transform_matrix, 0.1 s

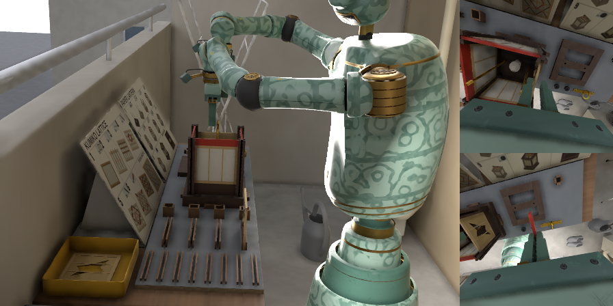R 490 -317 1047, -1 -1 -100, 5 -100 1, 4. L 500 -99 989, 0 -1 -100, 5 -100 1, 16. Base. Camera 397 1537 1415, 3 -95 -31, -100 -4 4
right matrix: 0.999 0.047 -0.006 0.490 0.047 -0.999 -0.006 -0.317 -0.006 0.005 -1.000 1.047; gripper: 0.004
left matrix: 0.999 0.049 0.000 0.500 0.049 -0.999 -0.007 -0.099 0.000 0.007 -1.000 0.989; gripper: 0.016
base: 0.000 0.000 0.000

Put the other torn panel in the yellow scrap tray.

right matrix: 0.999 0.047 -0.005 0.490 0.047 -0.999 -0.006 -0.317 -0.005 0.006 -1.000 1.047; gripper: 0.000
left matrix: 0.999 0.049 0.001 0.500 0.049 -0.999 -0.008 -0.100 0.001 0.008 -1.000 0.966
